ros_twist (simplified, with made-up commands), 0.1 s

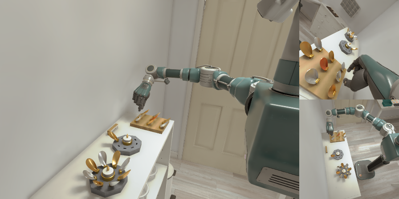R 590 -318 85, 13 16 -98, -12 98 14, 11, tips 15 28 124, 15 65 126, 7 44 74, -10 41 66, -21 39 59. Camera 192 500 490, 37 -86 -36, -91 -41 6

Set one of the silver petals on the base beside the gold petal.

twist: {linear: {x: 0.035, y: -0.002, z: -0.073}, angular: {x: 0.04, y: 0.00, z: -0.07}}
gripper: {position: 0.011}
thumb: {thumb_x: 0.000, thumb_y: 0.000, thumb_z: 0.000}
index: {index_x: 0.000, index_y: 0.000, index_z: 0.000}
middle: {middle_x: 0.000, middle_y: 0.000, middle_z: 0.000}
ring: {ring_x: 0.000, ring_y: 0.000, ring_z: 0.000}
little: {little_x: 0.000, little_y: 0.000, little_z: 0.000}
